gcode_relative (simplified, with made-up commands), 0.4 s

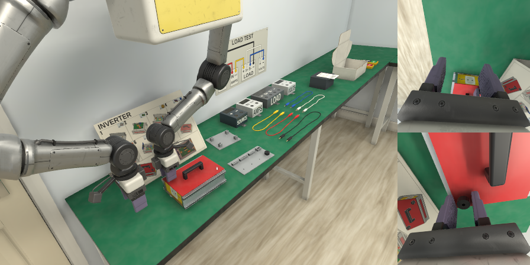R 100 70 83, 0 0 -100, -100 9 0, 29. L 9 251 158, 0 -1 -100, 100 -6 0, 60. Base. Camera -550 444 694, 66 -55 -52, -68 -72 -10

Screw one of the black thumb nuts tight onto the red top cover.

T1 G91 G1 X-0.2 Y-0.1 Z0.5 A0.3 B-0.3 C51.2 S28.8
